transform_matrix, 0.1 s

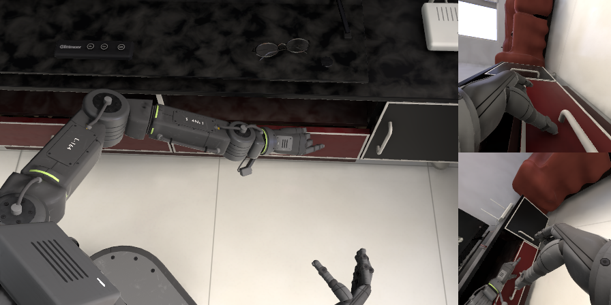R 476 -155 357, 42 90 -7, 87 -42 -24, 81, tips 13 -10 103, 18 89 104, 3 90 105, -11 90 102, -24 88 86. L 666 116 211, 66 12 -74, -46 85 -27, 60, tips 19 10 104, 13 -89 104, 5 -37 62, -8 -34 56, -18 -33 50. Camera 186 -211 1287, 27 36 -89, 75 -66 -4
right matrix: 0.246 0.873 0.421 0.476 -0.043 -0.424 0.905 -0.155 0.968 -0.241 -0.067 0.357; gripper: 0.081; thumb: 0.013 -0.010 0.103; index: 0.018 0.089 0.104; middle: 0.003 0.090 0.105; ring: -0.011 0.090 0.102; little: -0.024 0.088 0.086
left matrix: -0.595 -0.461 0.658 0.666 -0.519 0.846 0.123 0.116 -0.614 -0.269 -0.743 0.211; gripper: 0.060; thumb: 0.019 0.010 0.104; index: 0.013 -0.089 0.104; middle: 0.005 -0.037 0.062; ring: -0.008 -0.034 0.056; little: -0.018 -0.033 0.050

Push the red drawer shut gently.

right matrix: 0.245 0.873 0.420 0.476 -0.043 -0.424 0.905 -0.154 0.968 -0.240 -0.067 0.357
left matrix: -0.595 -0.453 0.663 0.664 -0.514 0.850 0.120 0.114 -0.618 -0.269 -0.739 0.211; thumb: 0.007 0.011 0.103; little: -0.018 -0.033 0.049
